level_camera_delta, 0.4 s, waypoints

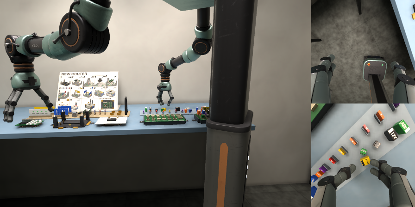R 61 277 1261, 0 100 0, -83 0 56, 33, tips 0 -26 145, 12 24 147, -12 24 147. L -459 178 678, 0 100 0, 49 0 87, 126, tips 0 75 145, 12 -74 147, -12 -74 147. Base. Camera 334, 0 21 98, 100 1 0

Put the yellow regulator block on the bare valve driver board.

R492505501500456500501t500500500i500500500m500500500 L500500500500500500500 B500500500
